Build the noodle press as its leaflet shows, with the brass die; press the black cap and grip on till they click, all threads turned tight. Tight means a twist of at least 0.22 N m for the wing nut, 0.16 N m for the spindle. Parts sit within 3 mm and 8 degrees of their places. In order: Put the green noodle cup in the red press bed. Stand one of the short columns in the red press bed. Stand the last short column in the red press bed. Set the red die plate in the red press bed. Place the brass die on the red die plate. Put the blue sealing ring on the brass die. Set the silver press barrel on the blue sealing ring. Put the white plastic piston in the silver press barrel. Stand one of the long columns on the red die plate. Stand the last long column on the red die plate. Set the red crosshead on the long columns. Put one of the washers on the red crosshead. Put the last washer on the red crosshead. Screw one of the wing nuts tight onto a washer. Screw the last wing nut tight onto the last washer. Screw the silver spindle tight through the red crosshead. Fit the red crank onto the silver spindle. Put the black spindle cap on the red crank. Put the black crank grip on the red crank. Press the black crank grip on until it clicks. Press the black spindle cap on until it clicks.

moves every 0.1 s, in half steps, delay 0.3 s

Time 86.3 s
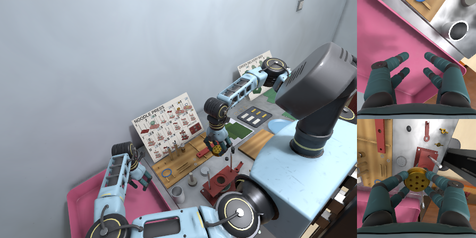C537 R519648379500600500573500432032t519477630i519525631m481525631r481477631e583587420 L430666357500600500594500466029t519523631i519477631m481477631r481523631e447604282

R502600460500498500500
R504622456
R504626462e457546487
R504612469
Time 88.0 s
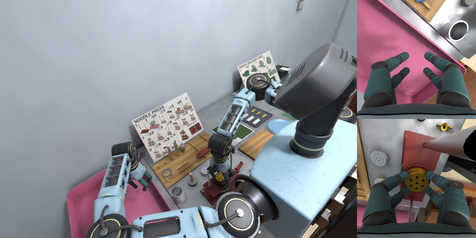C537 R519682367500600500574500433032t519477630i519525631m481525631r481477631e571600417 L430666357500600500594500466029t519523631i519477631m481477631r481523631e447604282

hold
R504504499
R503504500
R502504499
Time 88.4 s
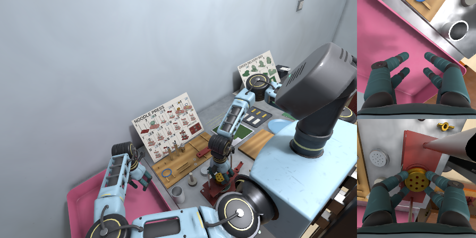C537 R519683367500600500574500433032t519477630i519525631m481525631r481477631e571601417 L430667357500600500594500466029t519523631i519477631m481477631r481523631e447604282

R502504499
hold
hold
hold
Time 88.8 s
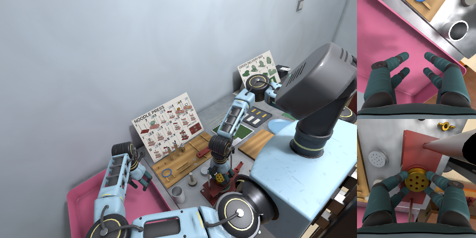C537 R519684367500600500574500433032t519477630i519525631m481525631r481477631e570601416 L430666357500600500594500466029t519523631i519477631m481477631r481523631e447604282

Rt499516495i500475491m500473490r500525490
Rt499507498i500486496m500486496r500513496
Rt499496500i500501500m500501499r500498499
R503494500t499492500i500506500m500506500r500492500
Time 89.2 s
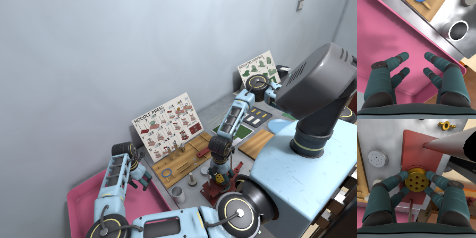C537 R519685367500600500574500433032t519477630i519525631m481525631r481477631e570601416 L430666357500600500594500466029t519523631i519477631m481477631r481523631e447604282

R503476500t499492500i500507500m500507500r500491500
R503450500t500494501i500507501m500507501
R504414502t500498500i500503500m500503500r500497500
R506384505i500500501
R515362516t500501500i500499500m500499500r500501500
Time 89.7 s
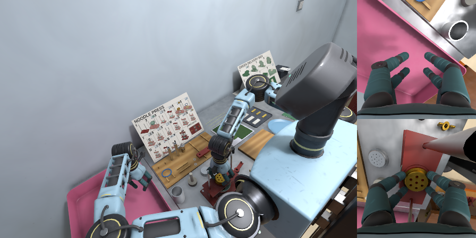C537 R519683367500600500574500433045t518469631i519530631m481530631r481470631e571600417 L430667357500600500594500466029t519523631i519477631m481477631r481523631e447604282

R522352529
R532362546
R541380557
R542418558
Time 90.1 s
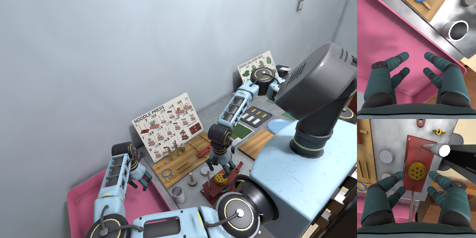C537 R520664369499600500574501433047t518468631i519532631m481531631r481468631e578591419 L430667357500600500594500466029t519523631i519477631m481477631r481523631e447604282

R540452555
R537480555
R541492560
R554504580
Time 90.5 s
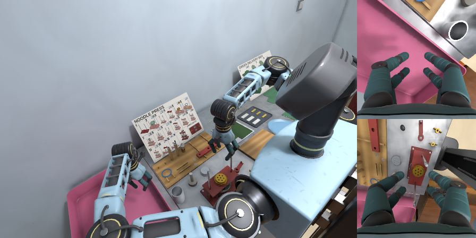C537 R526645378499600500574501433047t518469631i519531631m481531631r481469631e590585422 L430666357500600500594500466029t519523631i519477631m481477631r481523631e447604282

R569512603
R582522621
R587530630e624536511
R588534632
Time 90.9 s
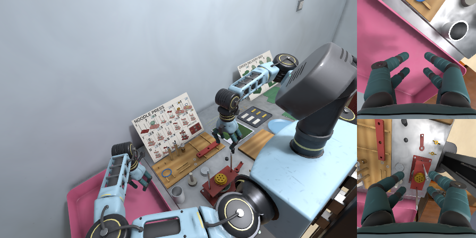C537 R533644389499600500574500433047t518469631i519531631m481531631r481469631e603588426 L430667357500600500594500466029t519523631i519477631m481477631r481523631e447604282

R588536632
R588536632
R588538632
R587538630
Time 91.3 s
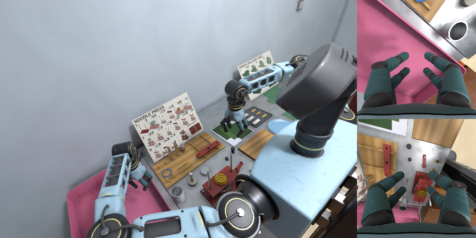C537 R546649410499600499574500433047t518469631i519531631m481531631r481469631e624595427 L430666357500600500594500466029t519523631i519477631m481477631r481523631e447604282

R584538627
R573538608e545520483
R558540586e529514488
R537544552
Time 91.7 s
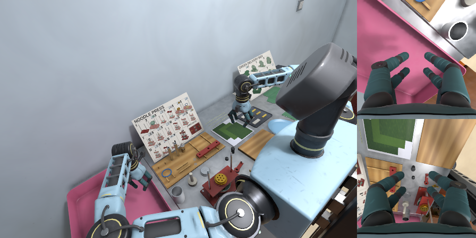C537 R560655432499600499574500433047t518469631i519531631m481531631r481469631e639602424 L430666357500600500594500466029t519523631i519477631m481477631r481523631e447604282

R521548527
R507536510
hold
hold
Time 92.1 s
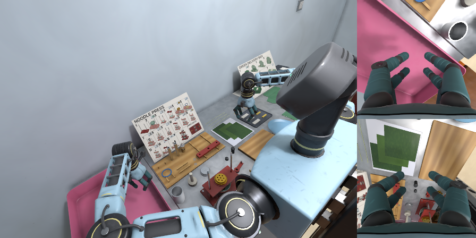C537 R570662446500600499574500433047t518469631i519531631m481531631r481469631e643604422 L430666357500600500594500466029t519523631i519477631m481477631r481523631e447604282

R502500499
hold
hold
Lt500502501i500498501m500498501r500502501
